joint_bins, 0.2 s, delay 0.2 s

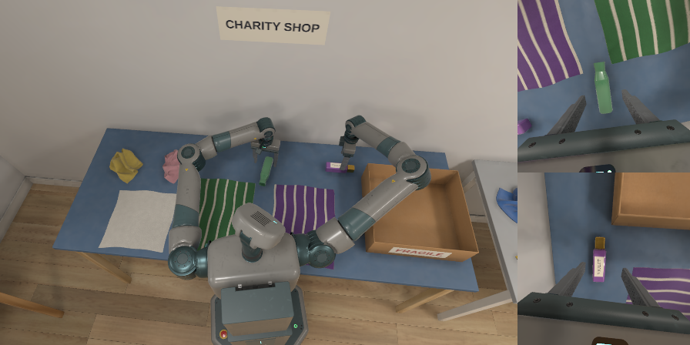R joints -37 124 27 99 115 -72 -50, 559 -489 933, 0 0 -100, -95 30 1, 87. L joints 95 1 -84 80 -87 97 -120, 595 -108 927, 0 0 -100, 33 94 0, 87. Torso joints 591. Base. Camera -287 -8 2245, 53 -4 -85, -10 -99 -2

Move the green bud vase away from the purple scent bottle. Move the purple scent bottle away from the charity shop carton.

127 128 128 128 127 129 126 167 127 127 127 127 128 128 126 167 128 128 128 128
